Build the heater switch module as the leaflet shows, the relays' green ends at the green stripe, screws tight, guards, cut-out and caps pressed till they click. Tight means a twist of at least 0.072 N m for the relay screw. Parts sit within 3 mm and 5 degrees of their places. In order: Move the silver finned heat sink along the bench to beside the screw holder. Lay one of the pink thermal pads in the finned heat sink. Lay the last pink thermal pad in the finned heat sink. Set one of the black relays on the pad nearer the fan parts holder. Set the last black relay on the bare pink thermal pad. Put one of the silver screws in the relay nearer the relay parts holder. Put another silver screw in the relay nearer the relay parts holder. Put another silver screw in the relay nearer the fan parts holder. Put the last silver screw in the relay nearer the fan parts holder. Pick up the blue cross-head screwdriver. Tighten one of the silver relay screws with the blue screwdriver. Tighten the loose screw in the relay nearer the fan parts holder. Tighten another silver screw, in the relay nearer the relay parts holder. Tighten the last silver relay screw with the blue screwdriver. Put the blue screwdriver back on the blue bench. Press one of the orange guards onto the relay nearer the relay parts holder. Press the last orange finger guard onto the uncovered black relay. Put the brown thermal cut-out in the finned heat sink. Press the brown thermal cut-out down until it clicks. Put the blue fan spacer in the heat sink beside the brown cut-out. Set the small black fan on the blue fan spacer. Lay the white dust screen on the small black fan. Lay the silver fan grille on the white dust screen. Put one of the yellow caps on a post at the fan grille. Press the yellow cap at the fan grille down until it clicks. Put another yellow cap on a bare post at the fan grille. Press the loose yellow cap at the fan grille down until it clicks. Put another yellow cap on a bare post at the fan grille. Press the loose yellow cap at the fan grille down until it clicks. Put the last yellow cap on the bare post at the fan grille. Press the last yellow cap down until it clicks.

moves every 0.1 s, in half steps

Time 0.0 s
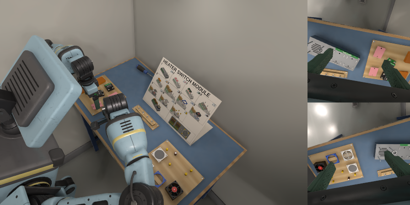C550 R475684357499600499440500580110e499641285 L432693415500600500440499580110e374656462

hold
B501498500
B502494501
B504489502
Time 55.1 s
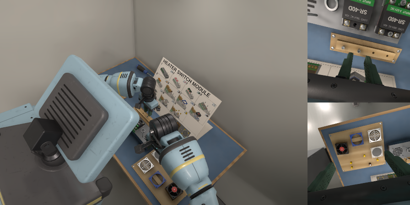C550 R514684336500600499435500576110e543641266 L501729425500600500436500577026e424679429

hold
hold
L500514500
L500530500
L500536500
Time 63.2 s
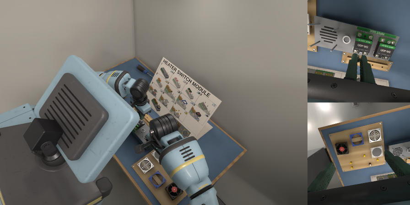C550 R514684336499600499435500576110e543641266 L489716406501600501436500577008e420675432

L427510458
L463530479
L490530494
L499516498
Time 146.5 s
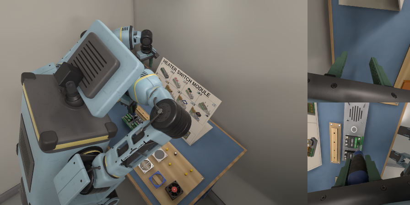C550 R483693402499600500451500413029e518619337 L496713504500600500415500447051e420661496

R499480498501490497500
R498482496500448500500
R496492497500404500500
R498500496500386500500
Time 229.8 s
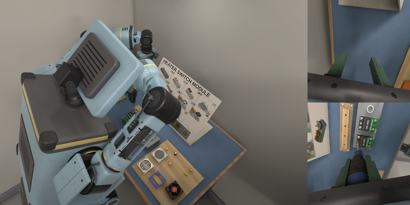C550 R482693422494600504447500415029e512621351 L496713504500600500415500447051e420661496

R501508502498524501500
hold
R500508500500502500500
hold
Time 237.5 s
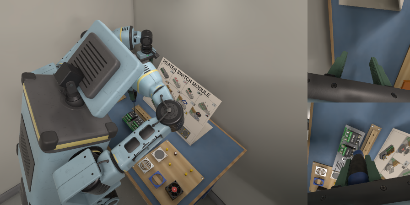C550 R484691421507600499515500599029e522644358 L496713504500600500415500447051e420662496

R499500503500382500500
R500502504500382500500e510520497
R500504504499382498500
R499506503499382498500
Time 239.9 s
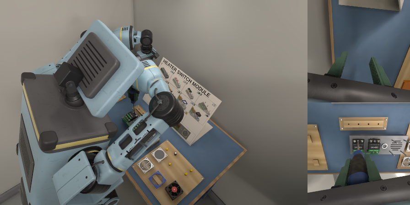C550 R482694421496600496572500430029e517631355 L496713504500600500415500447051e420661496

R497508504499622503500
R497508504501620502500e480462488
R499508503500620500500
R500508504500620500500
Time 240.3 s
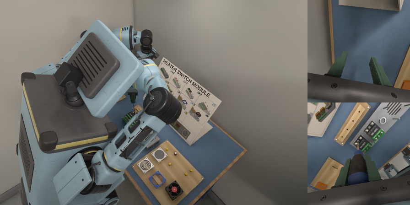C550 R482694422494600501490500400029e513623352 L496713504500600500415500447051e420661496

R502508504498620501500
R502508504500588500500
R500508500500542500500
hold
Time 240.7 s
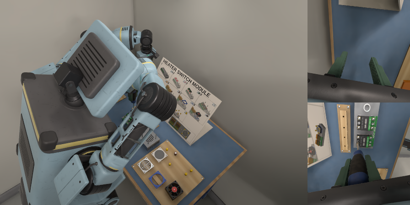C550 R482694423495600504443500418029e508617351 L496713504500600500415500447051e420661496

hold
R501492502
R501480502500492500500
R497482499500450500500e523524501
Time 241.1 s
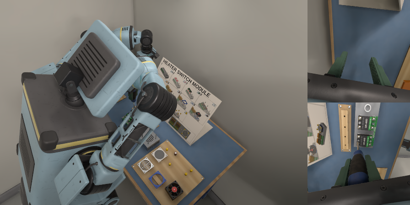C550 R482692423494600504444500417029e508616350 L496713504500600500415500447051e420661496

R495492496500406500500e542550509
R501498497500386500500
R501500497499382498500
R498500496499382498500
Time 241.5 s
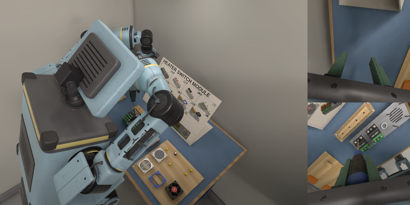C550 R482691422494600498530500405029e516627353 L497713504500600500415500447051e420661496

R498500496500382500500
R501500497500380500500
R503500496500382500500
R503500496500388500500e506522511
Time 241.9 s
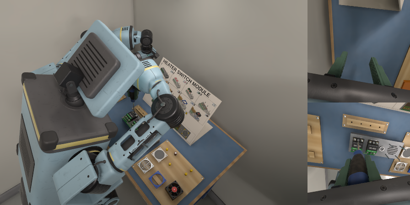C550 R482691421497600494593500463029e519635356 L496713504500600500415500447051e420662496

R504500498499394498500e500506504
R502500499499390498500
R502500499500386500500
R504502500500382500500e509522504
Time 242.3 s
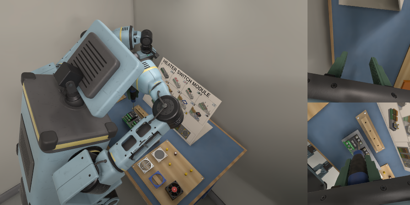C550 R483691421502600494594500535029e520638358 L496713504500600500415500447051e420661496

R505500502500382500500
R504498503500384500500
R502500504500382500500
R502500504499382498500
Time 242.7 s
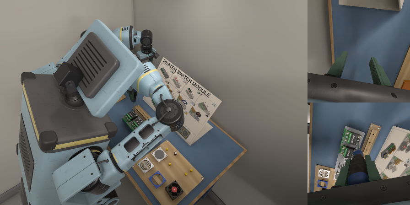C550 R484691421506600499522500598029e522643358 L496713504500600500415500447051e420661496

R502500504499382498500
R499500503500380500500e510520497
R499504503500382500500
R499506503500382500500
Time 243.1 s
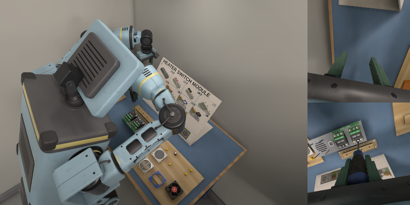C550 R484692422505600504438500578029e524649358 L496713504500600500415500447051e420661496

R499506503501384497500
R498510501501416497500
R498516501500464500500
R500514500498526501500
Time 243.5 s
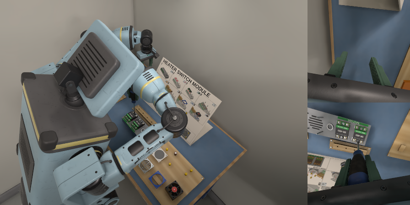C550 R484694422503600506409500542029e526654357 L496713504500600500415500447051e420661496

R502506499500580500500e496482500
R501506497500608500500
R503504496499616503500
R500506496499618503500
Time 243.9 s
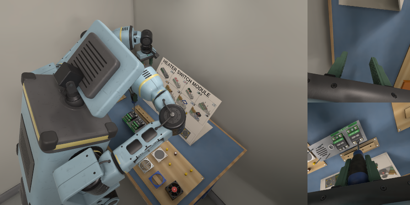C550 R484694422506600503466499594029e524650358 L496713504500600500415500447051e420662496

R500506496498622501500e490478503
R497506495498622501500
R497506495498622501500
R495506496498620501500e489476501
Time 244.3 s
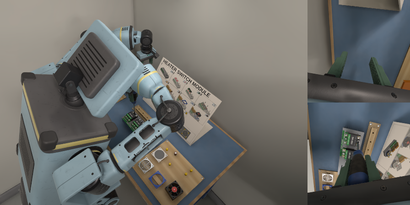C550 R484694421506600498542499591029e522645358 L496713504500600500415500447051e420661496

R496506497499620503500
R495506498499622503500
R495506498499622503500
R495506498499616503500
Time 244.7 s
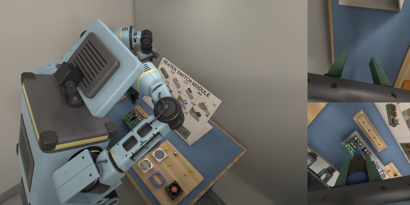C550 R483694421501600494599499513029e521640358 L496713504500600500415500447051e420661496

R496506500499610503500
R495506503499608503500
R495506503499614503500
R495506503501620502500
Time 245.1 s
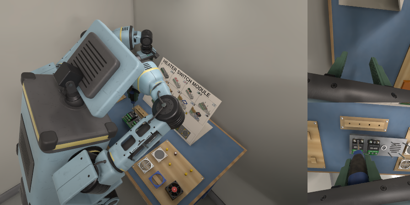C550 R482694421496600495576500435029e520636356 L496713504500600500415500447051e420661496

R497506504501622502500
R498506505501620502500
R498506505501620502500
R500506504501622502500e482460487
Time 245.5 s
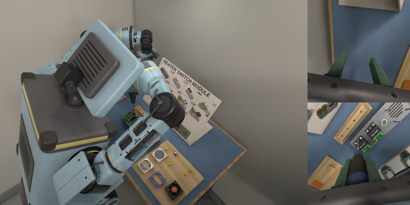C550 R482694422494600500498500400029e518630353 L496713504500600500415500447051e420661496

R500508504501620502500
R502508504501602502500
R501506502500556500500
hold
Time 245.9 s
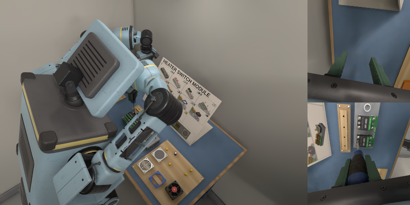C550 R482694423495600504443500418029e514623351 L496713504500600500415500447051e420661496

hold
R501506502500502500500
hold
R500502500
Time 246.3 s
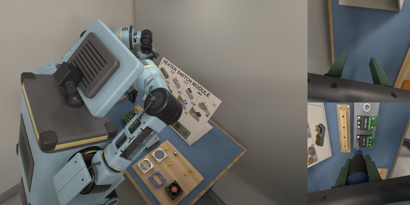C550 R482694423495600504443500418029e514623351 L496713504500600500415500447051e420661496

R500488500
R500478500500482500500
R499482498500436500500
R498496496500398500500
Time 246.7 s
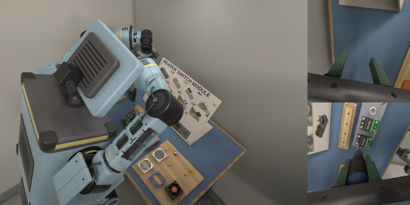C550 R482691422494600502472500404029e515624351 L496713504500600500415500447051e420661496

R498500496500384500500
R501500497500382500500
R500500496499382498500
R500500496499382498500
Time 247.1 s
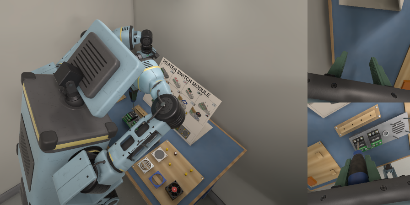C550 R482691421495600496556500417029e519633354 L496713504500600500415500447051e420661496

R501500497500382500500e506524511
R503500496500380500500
R504500498499380498500
R502500499499380498500
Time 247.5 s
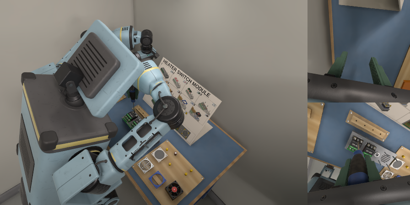C550 R483691421500600493600500493029e520639357 L496713504500600500415500447051e420661496

R502500499500382500500
R504500500500382500500
R504500500500382500500
R503500501500382500500
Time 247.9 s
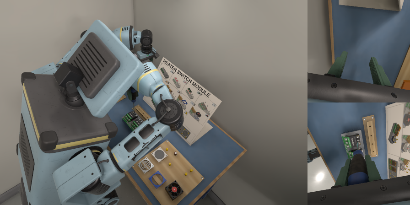C550 R483691421504600495576500565029e522644359 L496713504500600500415500447051e420661496

R504500503499382498500e506514499
R502500504499382498500
R502498504499382498500
R500500504500382500500
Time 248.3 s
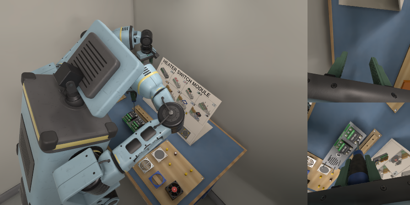C550 R484691421507600501486500599029e523648359 L496713504500600500415500447051e420661496

R499504503500382500500
R499506503499382498500
R497506504499384498500
R497508504500398500500
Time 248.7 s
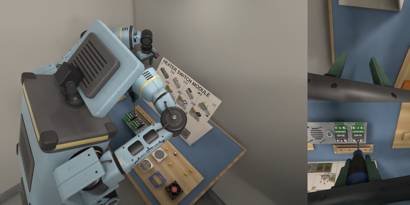C550 R484692422504600506415500553029e525654358 L496713504500600500415500447051e420661496

R498514501500442500500
R500516500500496500500e502490495
R502510499500554500500e497460490
R503506496500596500500e494462497
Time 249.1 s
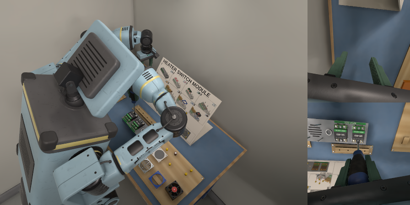C550 R484694422504600506422500563029e525652357 L496713504500600500415500447051e420661496

R503504496500614500500
R503504496498620501500e489474504
R500504496498620501500
R499504494498620501500
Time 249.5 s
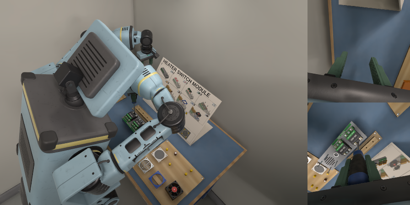C550 R484694422507600501499499600029e523646358 L496713504500600500415500447051e420661496

R497506495498620501500
R497506495498620501500e489480504
R495506496498620501500
R496506497499622503500e490476499
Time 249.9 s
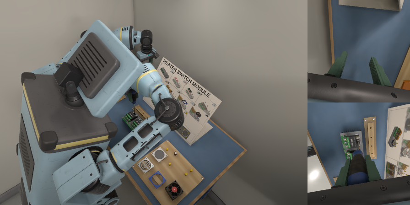C550 R483694421505600496578499563029e521642358 L496713504500600500415500447051e420662496

R496506497499620503500
R495506498499618503500
R495506498499612503500e500494496
R496506500499608503500
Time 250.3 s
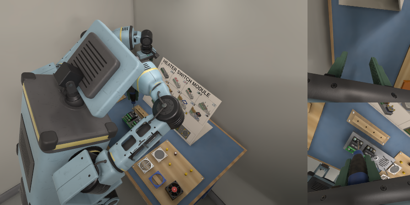C550 R483694421499600494598499483029e520638357 L496713504500600500415500447051e420661496

R496506502499610503500
R495506503499616503500
R495506503499618503500
R497506504499620503500e487466489
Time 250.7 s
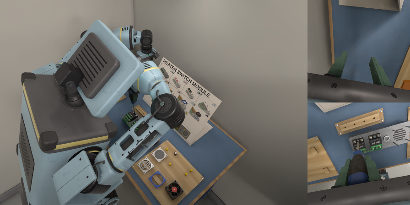C550 R482694421495600497551500414029e519633355 L496713504500600500415500447051e420661496

R497506504501620502500
R498506505501620502500
R500506504501620502500
R502506504501620502500
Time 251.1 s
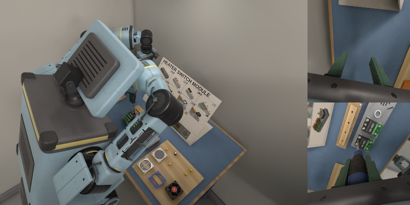C550 R482694422494600503466500406029e515625352 L496713504500600500415500447051e420661496

R502506504500584500500
R501506502500536500500
hold
hold
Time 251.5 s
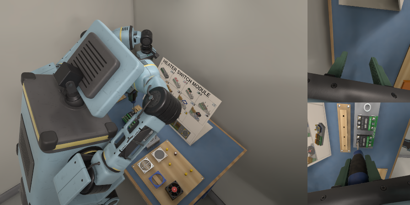C550 R482694422494600504444500417029e513621351 L496713504500600500415500447051e420661496

R500504500500490500500
R500500500500480500500
R500490500500484500500
R500476500
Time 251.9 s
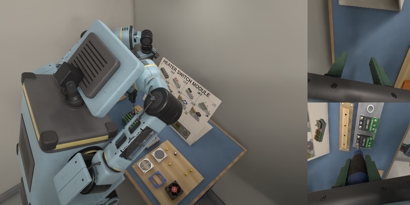C550 R482693422494600504453500412029e513622351 L496713504500600500415500447051e420661496

R502466499500496500500
R504464498497490499500
R506470494495478498500
R510478490494466497500
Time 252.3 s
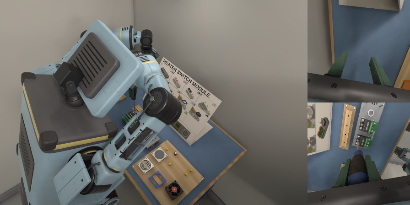C550 R483686422494600501460499408029e513621350 L496713504500600500415500447051e420661496

R516488487492454493500
R521494484489446492500
R520498482489440492500
R523500483489436492500
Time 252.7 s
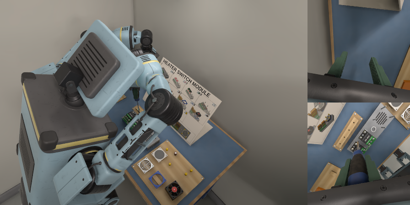C550 R487685418501600492505492400029e514623351 L496713504500600500415500447051e420661496

R523504483487436493500e503508505
R523504483487436493500
R523504483489438492500
R523504483489436492500
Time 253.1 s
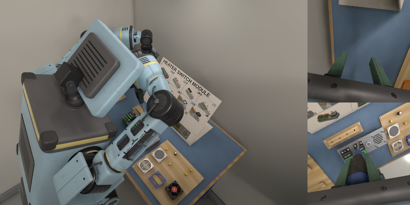C550 R492686414512598486550482415029e515625351 L496713504500600500415500447051e420661496

R524504485488436491500
R523504487490436490500
R524502489492436490500
R525502491492436490500
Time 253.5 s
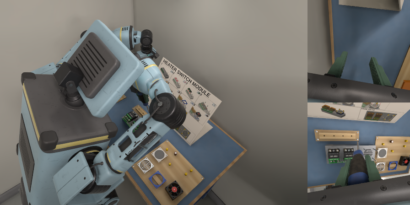C550 R498686411525596489582473449029e518627350 L496713504500600500415500447051e420661496

R525504491492436490500
R524504494495434491500e516502475
R523502496497436490500
R523502496499436489500
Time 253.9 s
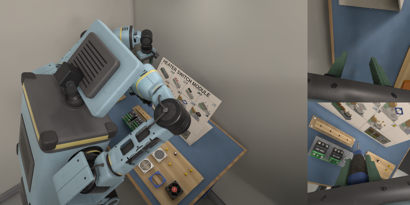C550 R503687410535594500593465494029e521627345 L496713504500600500415500447051e420661496

R522504499501436490500
R523502501503436489500 L501500497
R523502501503436489500 L499494485496500497500
R522504502504436491500e527518449 L496484468490500494500
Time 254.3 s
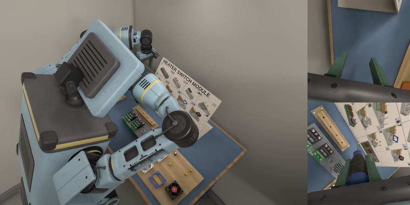C550 R508688410537590521582457537029e527631336 L496712502501600498415500447051e419661497

R520504503507436492500 L492470440480500488500
R518502504509436491500 L490458412472500481500e459498513
R519500506509436491500 L493452396469500481500e460494510
R519500506509436491500 L503446389466500480500
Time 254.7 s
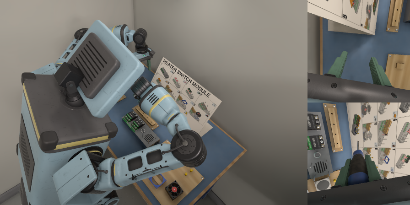C550 R513688411528586542553449568029e534637323 L495703482515596478415501447051e412661499

R519502506511436492500 L515442387467500482500
R518506504512436493500 L523446387470500482500
R518502504512436493500 L531444390472500483500
R516502505512436493500 L533444390472502483500e527492492
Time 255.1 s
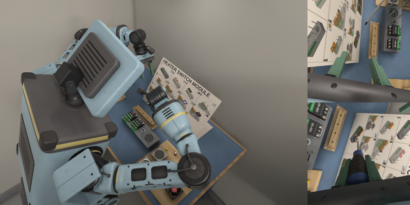C550 R516689412507581559514441580029e538648309 L500691458527587458415501447051e412661499

R515502503511436492500 L534444392473502485500e531490490
R517502502511436492500 L534444392473500485500e533494489
R516502500511440492500 L535456397476500486500e533500489
R514502501512444493500 L534474404479500486500e536502487
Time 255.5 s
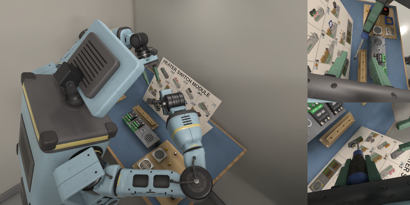C550 R520690413482576563475435571029e540658303 L508680435535574443415500447051e419659496

R512504500509456495500 L534506420486500492500
R506502499504472495500 L531532440494500497500
R503500501503486496500 L525536459
L515528473
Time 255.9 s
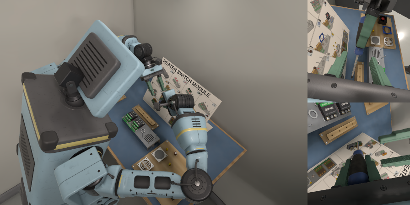C550 R521690413472574562461433563029e541663303 L514686423537571440415500447051e428662493

L507516487
hold
hold
hold
L503508494
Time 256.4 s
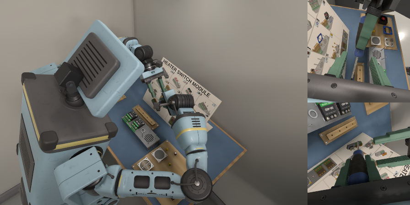C550 R521690413472574562461433563029e541663303 L515687422537571440415500447051e429663493

L507516484
L515526473
L519532469
L517530472
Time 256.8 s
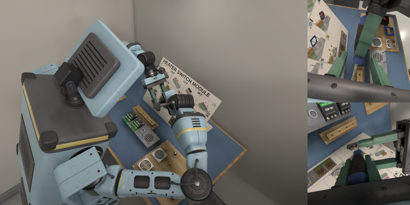C550 R521690413472574562461433563029e541663303 L518692417537571440415500447051e433664491

L513520482499500498500
L506510490
L501504497500500500460
L500500500500500500460
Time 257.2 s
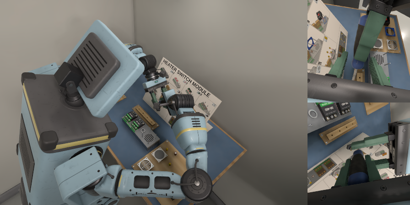C550 R521690413472574562461433563029e541663303 L519695414537571440415500447041e435666489

L500498500500500500460
L500500500500500500466
hold
hold
R500500500500500500523
